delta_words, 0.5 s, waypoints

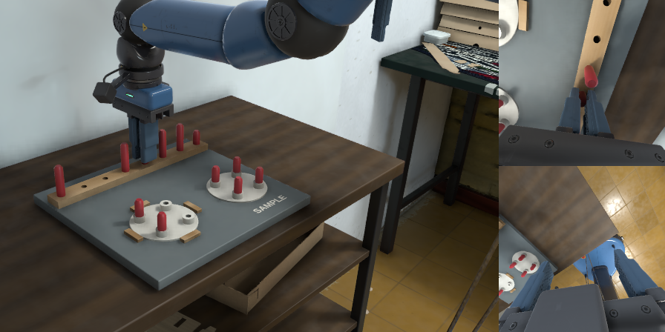R 190 255 1020, 0 100 0, 94 0 34, 94. L -154 442 903, 0 100 0, -77 0 64, 11. Base. Camera 493, 2 45 89, 100 -5 0

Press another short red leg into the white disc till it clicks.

R right 0 L right 16 up 49 near 38 close 11 B500500500
